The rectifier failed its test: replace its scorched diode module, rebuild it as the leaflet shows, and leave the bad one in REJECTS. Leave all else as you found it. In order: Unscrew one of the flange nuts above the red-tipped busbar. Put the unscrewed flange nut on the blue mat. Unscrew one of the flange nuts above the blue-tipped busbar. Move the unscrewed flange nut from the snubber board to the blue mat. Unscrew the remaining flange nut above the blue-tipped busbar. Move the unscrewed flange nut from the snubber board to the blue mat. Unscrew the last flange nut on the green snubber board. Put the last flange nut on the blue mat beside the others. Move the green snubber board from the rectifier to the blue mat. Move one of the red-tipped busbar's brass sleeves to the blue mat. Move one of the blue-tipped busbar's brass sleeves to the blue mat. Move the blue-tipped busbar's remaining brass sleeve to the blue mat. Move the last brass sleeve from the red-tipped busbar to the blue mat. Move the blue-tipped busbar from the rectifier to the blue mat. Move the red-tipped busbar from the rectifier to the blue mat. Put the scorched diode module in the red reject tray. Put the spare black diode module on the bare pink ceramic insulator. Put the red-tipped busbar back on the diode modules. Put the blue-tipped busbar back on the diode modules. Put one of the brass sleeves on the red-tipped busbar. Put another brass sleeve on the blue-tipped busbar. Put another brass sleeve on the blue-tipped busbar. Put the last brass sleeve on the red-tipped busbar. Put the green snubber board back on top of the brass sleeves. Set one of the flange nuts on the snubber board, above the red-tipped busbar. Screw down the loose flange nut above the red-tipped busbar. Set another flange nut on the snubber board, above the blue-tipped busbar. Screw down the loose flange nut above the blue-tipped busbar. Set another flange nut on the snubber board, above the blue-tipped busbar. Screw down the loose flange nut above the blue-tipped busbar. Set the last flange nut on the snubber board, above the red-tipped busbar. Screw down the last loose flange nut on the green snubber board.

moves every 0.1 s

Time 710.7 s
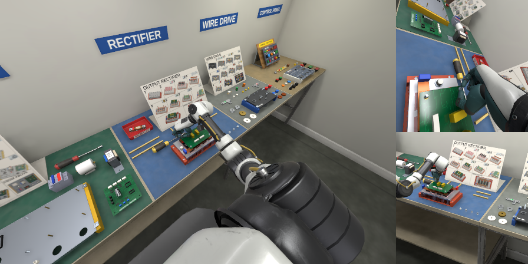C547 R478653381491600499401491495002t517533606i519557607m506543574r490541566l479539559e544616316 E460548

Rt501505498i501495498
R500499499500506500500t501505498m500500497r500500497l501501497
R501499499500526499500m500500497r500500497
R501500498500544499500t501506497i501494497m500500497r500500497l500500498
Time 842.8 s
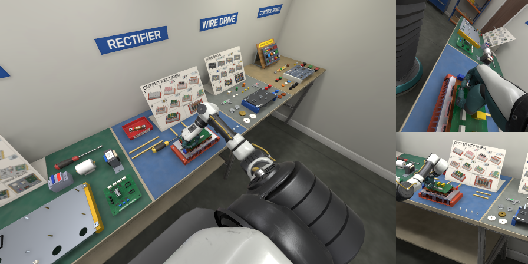C547 R491654365492600495414491449002t518533607i519557609m507543574r490540566l479539559e555614316 E460548

Rt500502498i500496498r500500499l500500499
R500499500501512499500t500504498m500500498r500500497l500500498
R501500500501533499500t500507498i501495497m500500497l500500497
R502499499501548500500t500505498m500500497r500500497
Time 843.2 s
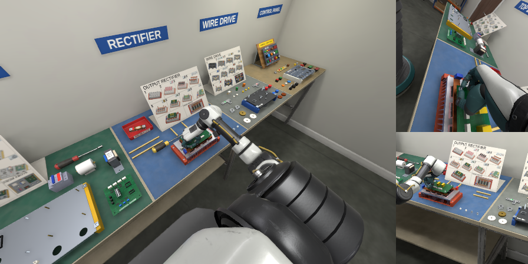C547 R492654366493600498403493477001t517534606i518557608m507544571r490540563l478539557e562614312 E460548

R502499499500552501500t500504499i501495498m500500497r500501498l500501498
R501499499500550501500
R500499498501548500500t501503499
R500499498501546500500
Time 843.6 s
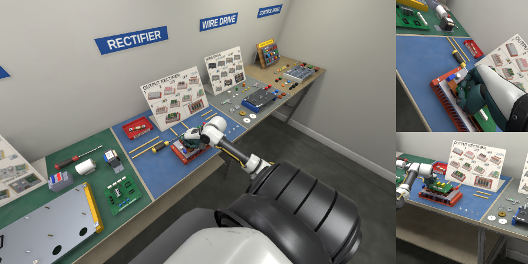C547 R492654366493600504411492546000t516535606i519556609m507544569r490541562l478540556e572617299 E460548

R500499498501546500500
R500499498501546500500
R500499498501546500500
R500499498500547500500
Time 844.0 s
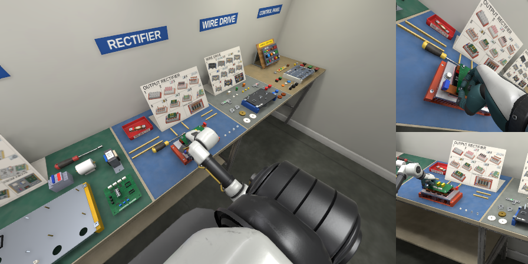C547 R493654366496600508458491590000t517535606i519556609m507544569r490541562l478540556e554630281 E460548

R500499498500548499500
R499499498500541499500
R499499498500522499500
hold
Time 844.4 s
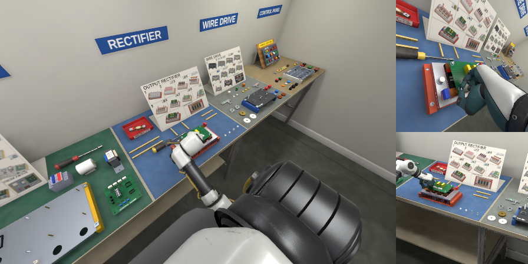C547 R494654366500600509502491600000t516535606i519556609m507544569r490541562l478540556e534634273 E460548

R499499499500501499500
hold
hold
Rt501502499i500497498
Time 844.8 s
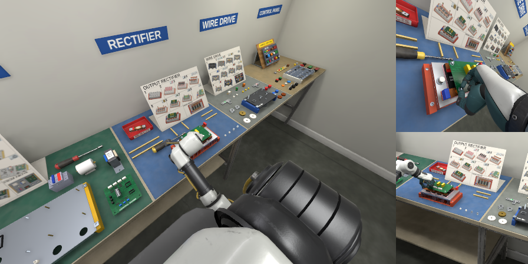C547 R493654366501600509502491600000t517534606i519556609m507544569r490541562l478540556e532634273 E460548

Rt500501500i500499500
Rt500498500i500502500
Rt500495500i500504500
Rt500495501i499504500
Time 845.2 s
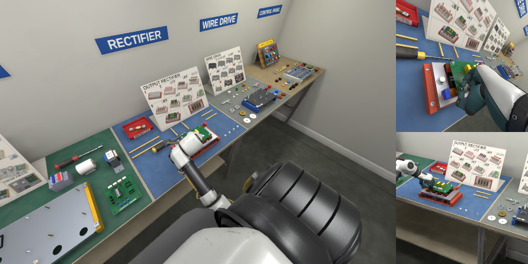C547 R493654366501600508502492600005t516531606i518559609m507544569r490541562l478540556e532634273 E460548

Rt500498500i499504500
Rt501501500i500503500m500500502r500500502l500500501
Ri500502499
R500498500500491500500r500500501
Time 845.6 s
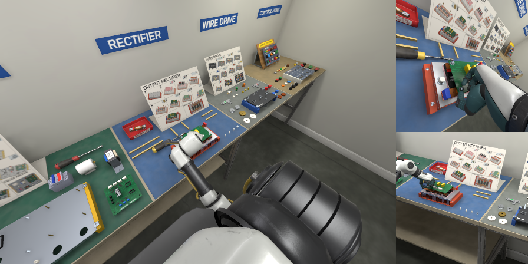C547 R493654366500600508501492600007t517531606i518563608m507543571r490541563l478540556e532634273 E460548

R499497500500473500500
R499496501500458500500l501499501
R499497501500453500500m500500502r500500502l501499502
R499497500500453501500
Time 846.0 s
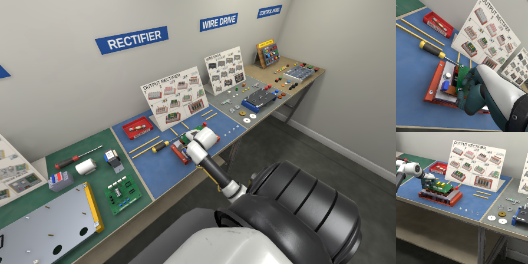C547 R493653367497600508447492584007t517531606i518563608m507543572r490541564l479539558e552631281 E460548

R498498499499454501500m500500502
R497498499499454501500i500499500r500499501l500500501
R497498499499454501500m499500501
R497498500500453501500
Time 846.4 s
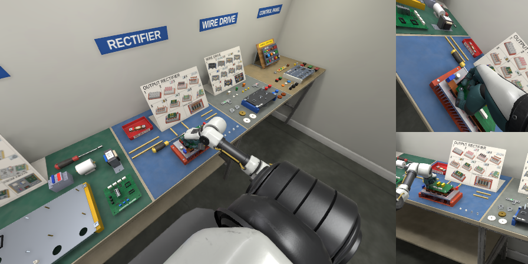C547 R492653366493600503406492533007t517531606i518562608m506543573r490540566l478539559e571618298 E460548

R498499500500452501500
R498499500499450501500m500500501
R497499499499448500500
R496499498499453501500
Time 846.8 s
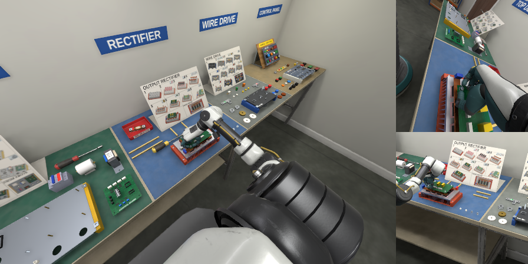C547 R491654365493600498407492464006t517532606i518562608m506543574r490540566l478539559e563613312 E460548

R497499498499471501500
hold
hold
hold
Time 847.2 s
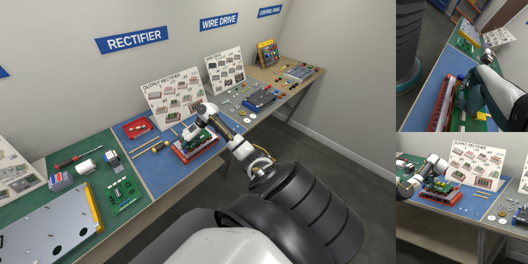C547 R491654365492600496414491449006t517532606i518562608m506543574r490540566l478539559e555614315 E460548

hold
Rt500505500i500495500
hold
Ri501495500
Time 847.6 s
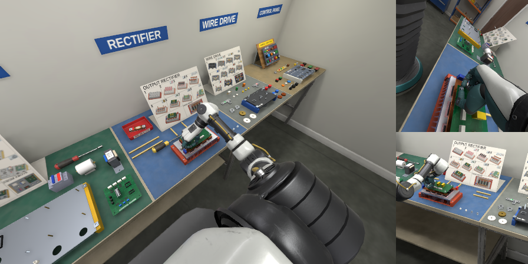C547 R491654365493600496414491449001t517534606i518558608m506543574r490540566l478539559e555614315 E460548

Rt500498500i501494500
Ri500497500
Rt501502498i501497497m500500499
R500499499500506499500t501505498i501497497m500500498r500501498l500500498
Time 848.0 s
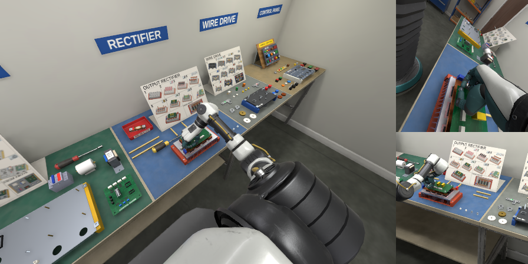C547 R491654365493600496414491450002t518533606i519556608m506543574r490540566l478539559e555614315 E460548

R501499500500527499500t501507497i501496497m500500497r500500497
R502499500500546500500t500505498m500500497r500500497l501500497
R502499499501551500500m500500497r500501498
R501499498501551500500t500503499i500496498
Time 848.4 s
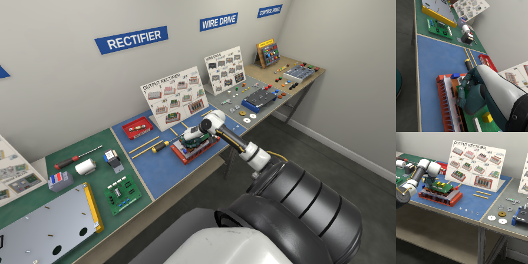C547 R492654366493600500401493508000t517535606i519557608m506543570r490541562l479539556e569613308 E460548

R501499498501549501500t501503499
R501498498501547501500
R500498499501546500500i501494498
R500499499501546500500
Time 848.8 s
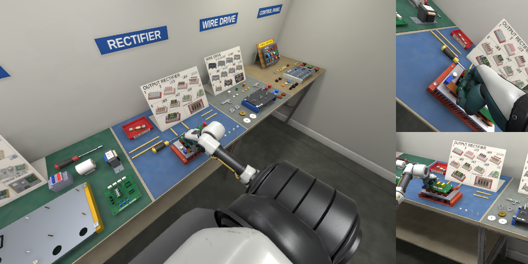C547 R492654366494600505427492568000t517535606i518557608m506543569r490541562l479539556e567623291 E460548

R500499498501546499500
R500499498500547499500
R500499498500548499500
R500499498501544499500
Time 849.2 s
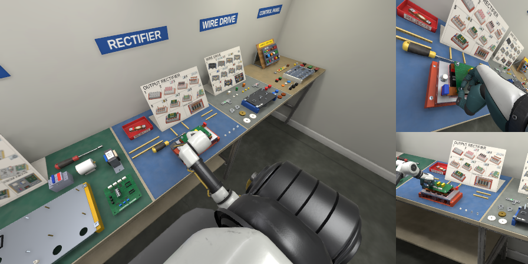C547 R493654366498600508485492599000t517534606i518556609m506543569r490541562l479539556e542633276 E460548

R499499498501528499500
hold
hold
Rt502504498i501495497r500500499
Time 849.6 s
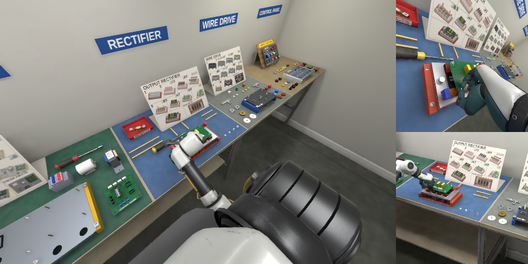C547 R493654366500600509502491600000t517534606i518556609m506543569r490541562l479539556e533634273 E460548

Rt501502499i501498499
Rt499500500i500501500r500500501
Rt499497500i499503500r500500501
R499498499t500495501i499504500
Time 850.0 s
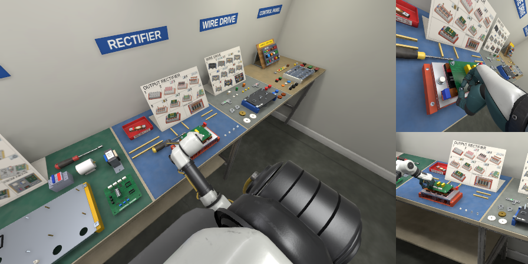C547 R493654366500600509502491600003t516533606i518558609m506543569r490541562l479539556e532634273 E460548

Rt500495501
Rt501497500i500502500
hold
Rt501502500i500502500m500500502r500500501l500500501
R499498500500488500500i500502499r500500502l500500502
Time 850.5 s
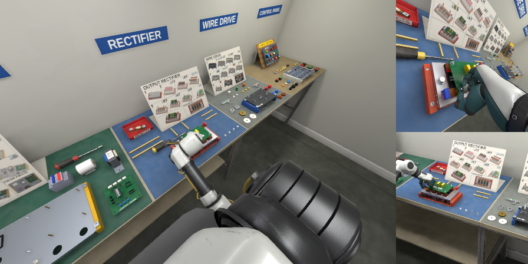C547 R493654366500600509502491600008t517529606i518561609m506543570r490541562l479539556e532634273 E460548

R499497500500469500500t500502500m500500502
R500497501500456500500m500500502r500500502l500500502
R500497500500453500500m500500502l500500502
R498497500499453500500m500500502
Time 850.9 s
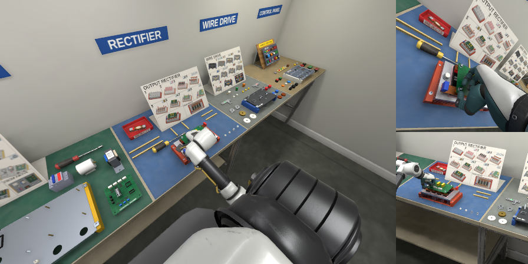C547 R493653366497600508451491586007t518531606i518563608m506543573r490541565l479539559e554630281 E460548

R497498499499454501500i500499500r500499501
R497498499499454501500m500501501
R497498499499454501500
R497498500499453501500
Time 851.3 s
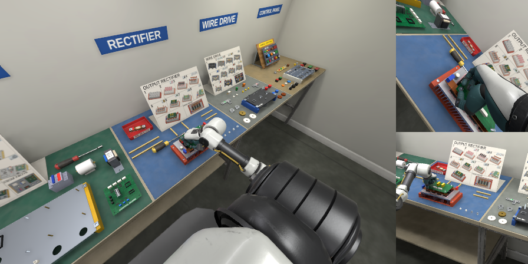C547 R492653366493600503408493538007t518531606i518562608m506544574r491540566l479539559e572617299 E460548

R498499500499452501500
R498499500499450501500
R497499499499448501500
R497499498499456501500
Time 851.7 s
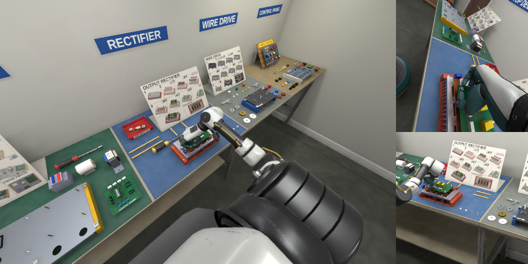C547 R491654366493600498405492468007t518531606i518562608m506544574r491540566l479539559e562614312 E460548

R497498498499475501500
hold
hold
hold
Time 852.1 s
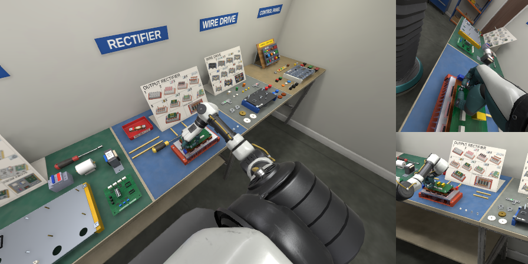C547 R491654365493600495415491449007t518531606i518562608m506544574r491540566l479539559e555614316 E460548

R500499499t500505500i500495500
hold
Ri500495500
Rt500498500i501495500
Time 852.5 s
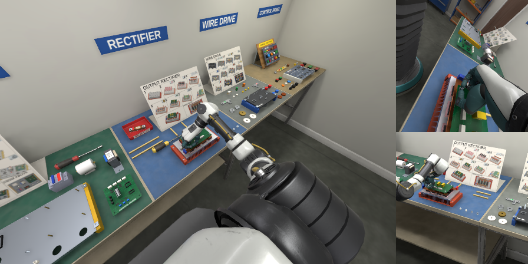C547 R491654365493600495415491449002t518534607i518558608m506544574r491540566l479539559e555614316 E460548

Rt500500499i500498499
Rt500505496i501494496m500500498r500501498l500500498
Rt501511494i502491494m500500497r500500497
Rt501512494i502490494m500500497l501500497
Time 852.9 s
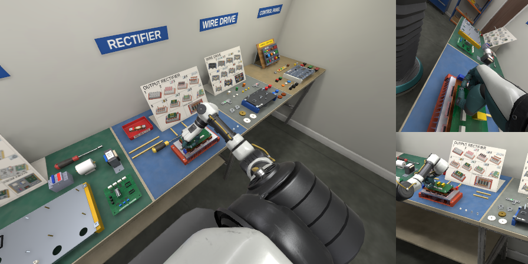C547 R491654365493600495415491449001t518534606i519556608m506544572r491540564l479539558e555614316 E460548

R501498499501510500500t501513494i502488494m500500497r500500497
R501499500501532499500m500500497r500500497l501501498
R502499499500548499500t501509495i501491495m500500497l500500498
R503499498500552500500t502510495i498490494m500500497r499500497l500500498
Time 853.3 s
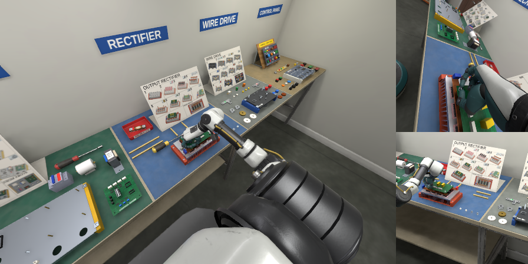C547 R492654366492600499400492494000t516535606i521557608m506544568r491540561l479540555e566613310 E460548

R502499498501550500500t503511494i498489493m500500497l500500498
R501499499501548500500i501488493m500500497r500501497l500501498
R501499499501547500500m500500497l500501498
R501499498501546500500t502511493r500501498l500501498
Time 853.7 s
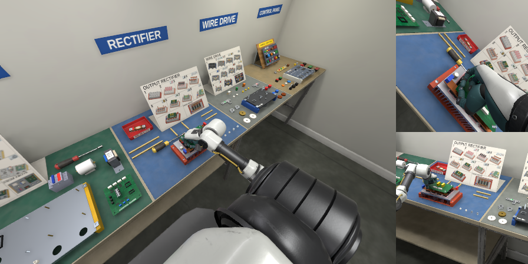C547 R492654366493600505419492558000t517536606i521556608m506544564r490541557l478541552e570620295 E460548

R501499497501546500500m500501498r499501499
R500499498501546500500t502510495i500489494m500501499l500501499
R500498498500547500500t502510495r500502499
R500499498500549499500t503511494i501489493
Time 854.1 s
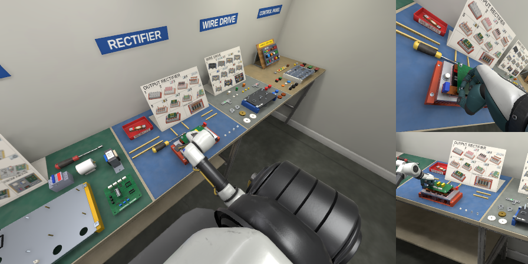C547 R493654366497600508472491596000t516536606i519555608m506545563r490542556l478542551e548632278 E460548

R501499499500542499500t503513493i503487492
R501499499501524499500
hold
R501499499500501499500
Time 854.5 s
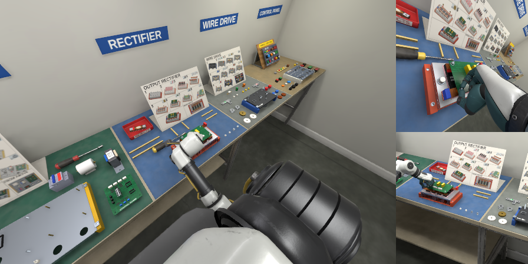C547 R494654366500600509502491600000t516536606i519555609m506545563r490543556l478542551e534634273 E460548

hold
hold
Ri503488492
Rt502507496i501494495m500500502r500498502l500499501
Rt501499500i500503498m500499508r500498506l501498505
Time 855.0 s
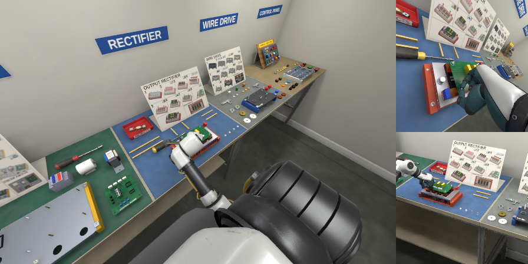C547 R493654366500600509502491600000t516536606i519555608m506545564r490542557l478541552e533634273 E460548

Rt501495500i499507499m500499507
Ri499508500r500499504l500499504
R500498499500500500500t500494501m500500502r500500502
R499498499t500496501i500502500m500500502r500500502l500500502
